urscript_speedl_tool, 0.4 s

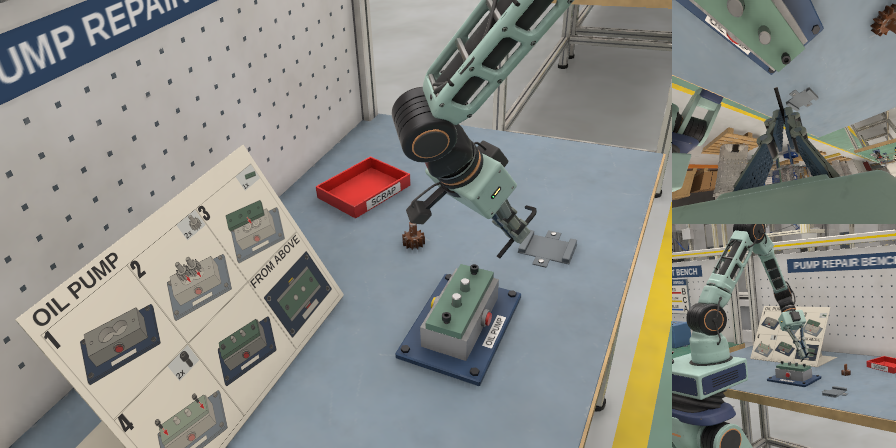R 205 564 755, 49 81 31, -53 0 85, 5. Base. Camera 702, -6 57 82, 99 11 0

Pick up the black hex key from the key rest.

speedl(in_tool([0.039, -0.019, -0.038, 0.06, -0.36, -1.35]), a=5)
rq_move(254)
set_base([0.000, 0.000, 0.000])
